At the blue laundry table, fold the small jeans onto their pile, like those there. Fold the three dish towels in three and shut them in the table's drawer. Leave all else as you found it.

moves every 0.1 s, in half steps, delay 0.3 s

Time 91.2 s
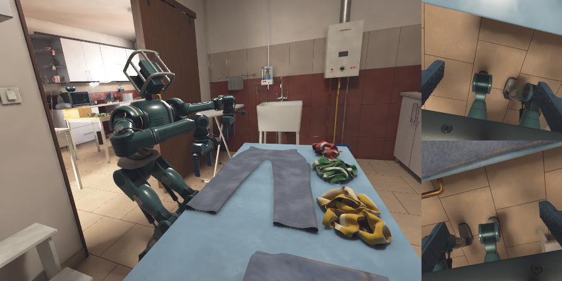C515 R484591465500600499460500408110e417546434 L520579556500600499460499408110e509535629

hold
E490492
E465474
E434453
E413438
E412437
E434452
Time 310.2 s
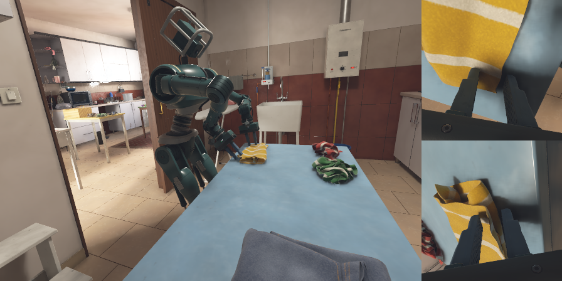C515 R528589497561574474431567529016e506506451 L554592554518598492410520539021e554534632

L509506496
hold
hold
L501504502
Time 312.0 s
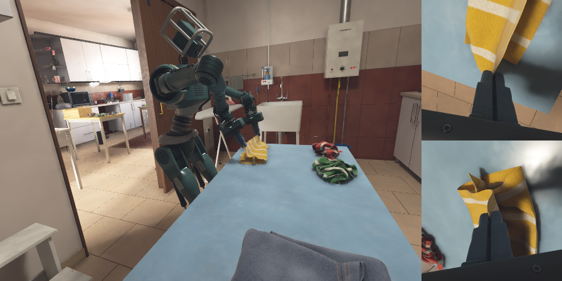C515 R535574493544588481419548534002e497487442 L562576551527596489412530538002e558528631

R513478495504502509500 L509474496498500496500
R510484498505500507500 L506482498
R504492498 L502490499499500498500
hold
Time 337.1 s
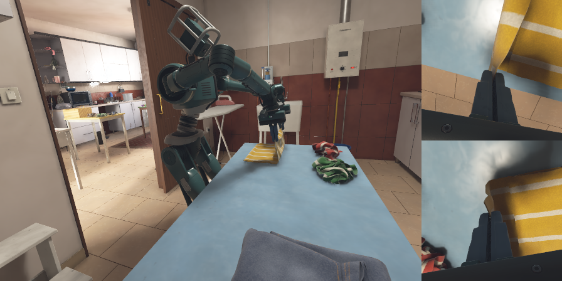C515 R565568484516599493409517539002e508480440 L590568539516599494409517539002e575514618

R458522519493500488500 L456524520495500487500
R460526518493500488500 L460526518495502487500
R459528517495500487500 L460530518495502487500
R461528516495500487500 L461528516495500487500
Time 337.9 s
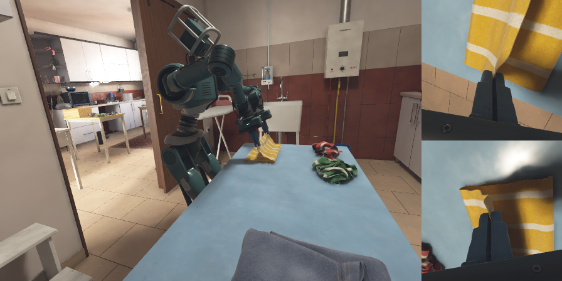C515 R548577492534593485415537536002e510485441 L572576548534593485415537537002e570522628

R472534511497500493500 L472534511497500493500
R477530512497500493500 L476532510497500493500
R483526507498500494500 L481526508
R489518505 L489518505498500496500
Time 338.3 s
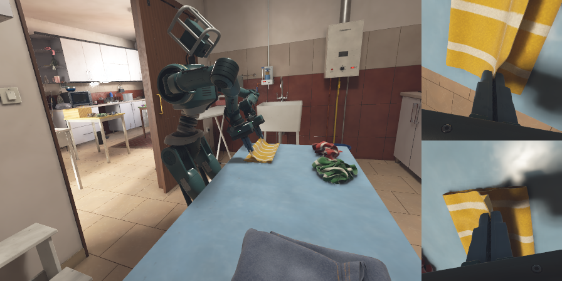C515 R541584495540590483417543535002e512496441 L565584551540590483417543535002e567527630

R494508502 L494508502
hold
L500500500
hold
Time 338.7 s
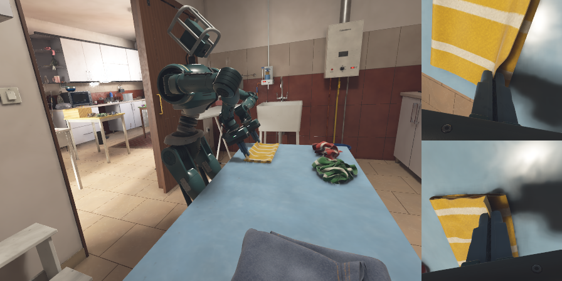C515 R537589496543589482418546535002e513501443 L562589552543588482419547534002e565530631

R500500500500500500531 L500500500500500500531
R500498500501500502500 L500498500501500502500
R498498501502500504500 L500496500502500506500
R498496501503500507500 L498496501506500509500e509486494
R496494502505502511500 L496496502507500512500
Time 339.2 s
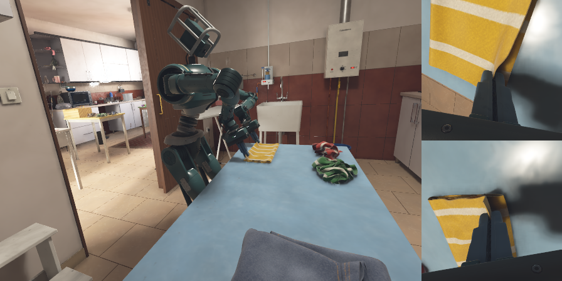C515 R537589496542589482418546535007e513500443 L561589552543589482418547535006e565530631

R496498502505502513500 L494496502506500515500
R494502502507500517500 L493500503507500517500
R491502504508500519500 L491502504507500517500
R489502505507500517500 L488504503507500517500
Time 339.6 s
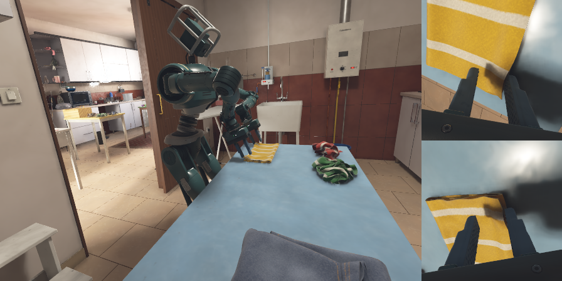C515 R537588497536592484416540536033e512498442 L561588552536592485415539536033e567528630

R487502505509500516500 L487504505507500517500
R487502505507500517500 L487502505507500517500
R485502506507500517500e501488502 L485502506507500517500
R483502507507500517500 L483502507507500517500
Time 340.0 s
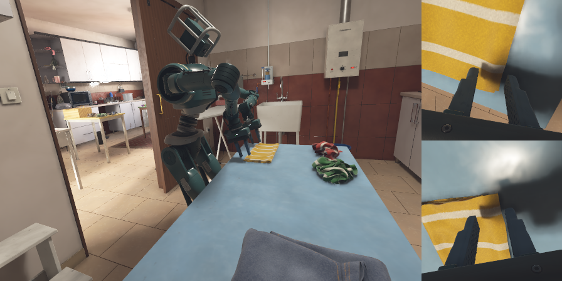C515 R535589498524596489411527538033e511496440 L558589553524597490411526538033e568527629

R480502508507500517500 L480500508507500517500
R476500510507500517500 L478500509508500519500
R480498508507500517500 L480498508507500517500
R485496506506500515500 L485496506505500513500
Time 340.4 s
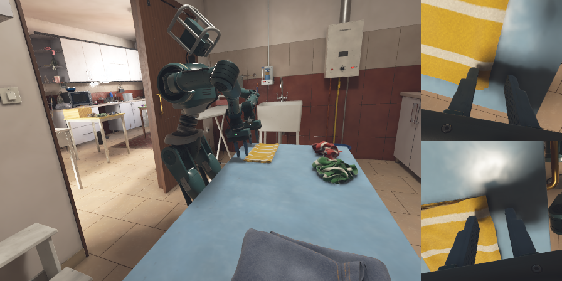C515 R531589499512599495409513539033e511494440 L555589555512599495409513539033e568526629

R493490503 L493490503503500507500
R496482502 L498482501
R500476500 L498476501
R500476500 L500476500
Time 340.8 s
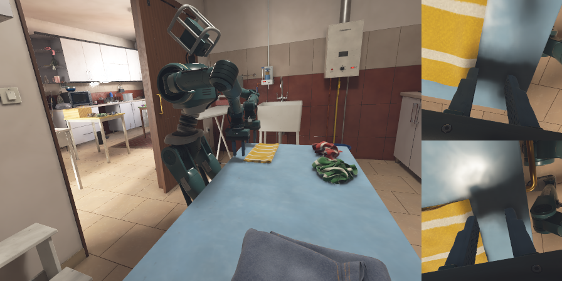C515 R527588501501600499408501540033e510494439 L551588557501600500408501540033e568525628

R500480500501500502500 L500478500
R500484500 L500484500
L500492500
R500498500
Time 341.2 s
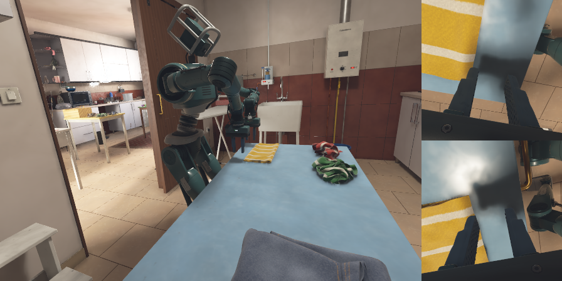C515 R527584501501600500408501539033e509491439 L551583557500600500408500540033e569524629

hold
hold
R501498493499496498500 L503498501498498501500
R504496488497490499500 L506496504498494501500
R506492483497484499500 L507492508496490500500
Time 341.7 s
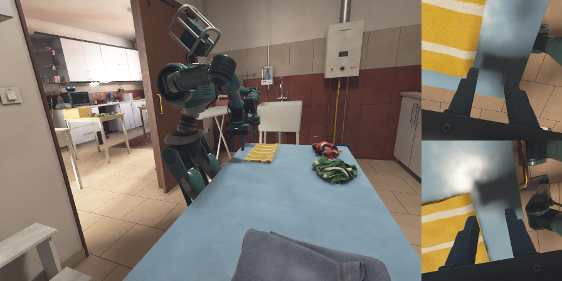C515 R527582501500600500408500540033e509490438 L551582557500600500408500540033e569523629

R507490475497480499500 L510490509494488500500
R508490471497476499500 L513490510494488500500
R509488468495472498500e483478490 L515488511493486499500
R510486466495472498500e480476489 L515486511491484499500
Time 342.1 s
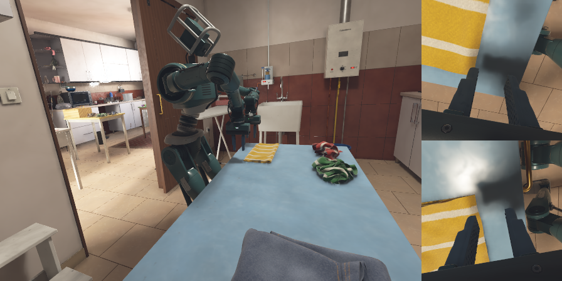C515 R528581498501600498405502531033e506488437 L552581558500600498406501535033e568522632

R510486466495472498500e476490484 L515486511491484499500
R510488466495470498500e471504477 L515488511492484501500
R512488465495470498500e473502481 L515488511492484501500
R512488465495472498500e474494485 L516488513491484499500
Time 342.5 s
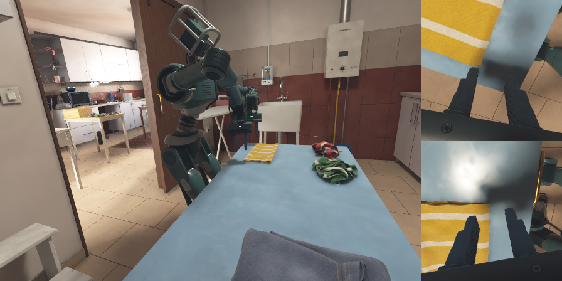C515 R530578491503600496401503511033e502484434 L556578560501600492403503524033e566520639

R510488466495472498500e471498482 L516486513491484499500
R510486466495472498500e468508481 L515486511491484499500
R512486465495472498500e468504481 L515488511491484499500
R512488465495470498500e473494487 L515488511492484501500
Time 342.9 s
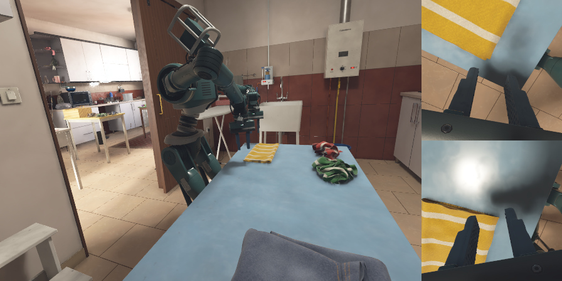C515 R532575483506600492401505489033e495484430 L559575563502599486401504512033e562517646

R512488467495470498500e473492487 L516486513492484501500
R511488468495472498500e470502484 L516486513491484499500
R511486468495472498500e467510483 L515486511491484499500
R510488466495472498500 L515488511493484499500
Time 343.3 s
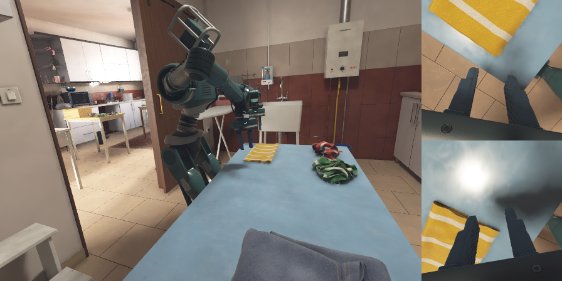C515 R534572475509599490406506467033e489484426 L563572565504598480400504500033e558514651

R512488465495472498500 L516488513493484499500
R512486467495470498500 L516486513491484499500
R511486468495470498500 L516486513492484501500
R510488466495472498500 L516486513492484501500
